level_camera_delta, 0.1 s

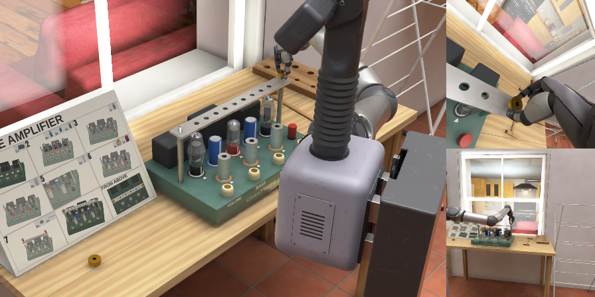R 179 844 1713, 0 100 0, -43 0 90, 14, tips 13 20 104, 13 56 105, 6 38 53, -9 36 47. Base. Camera 1080, 1 54 84, 100 -2 0

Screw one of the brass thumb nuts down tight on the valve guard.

R500504500500500500486t501511498i502489497m500500500r500500500 B500500500
